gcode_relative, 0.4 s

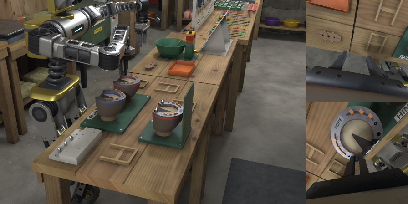R 300 78 1002, 0 0 -100, -66 -75 0, 14. L 300 390 1063, 0 0 -100, -7 -100 0, 60. Base. Camera 864 -1457 1653, -23 87 -44, 96 27 2

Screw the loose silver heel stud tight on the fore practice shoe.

T1 G91 G1 X0.2 Y-0.3 Z1.1 A0.1 B-0.1 C-0.1 S25.7
